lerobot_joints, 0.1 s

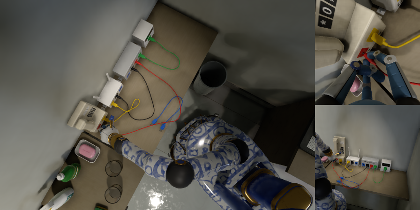R joints -67 46 -27 97 -4 7 -144, 538 413 48, 58 21 -79, -74 -28 -62, 18, tips 0 29 102, 10 2 145, -11 3 146. Torso joints 529. Base. Camera 332 203 1360, 9 -7 -99, -64 -77 -1
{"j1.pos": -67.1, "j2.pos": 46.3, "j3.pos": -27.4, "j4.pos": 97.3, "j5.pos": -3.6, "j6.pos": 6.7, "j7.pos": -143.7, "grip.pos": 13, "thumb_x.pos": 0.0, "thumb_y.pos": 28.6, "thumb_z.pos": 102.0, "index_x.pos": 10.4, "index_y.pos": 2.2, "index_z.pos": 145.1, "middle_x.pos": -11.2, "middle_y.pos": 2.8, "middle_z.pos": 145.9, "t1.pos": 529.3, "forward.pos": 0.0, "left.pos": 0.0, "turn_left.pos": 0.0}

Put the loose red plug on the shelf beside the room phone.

{"j1.pos": -65.2, "j2.pos": 45.9, "j3.pos": -25.6, "j4.pos": 97.1, "j5.pos": -4.3, "j6.pos": 6.5, "j7.pos": -144.9, "grip.pos": 2, "thumb_x.pos": 0.0, "thumb_y.pos": 28.8, "thumb_z.pos": 102.8, "index_x.pos": -5.4, "index_y.pos": -0.6, "index_z.pos": 136.5, "middle_x.pos": 4.8, "middle_y.pos": -0.9, "middle_z.pos": 137.3, "t1.pos": 529.3, "forward.pos": 0.1, "left.pos": 0.0, "turn_left.pos": 0.0}
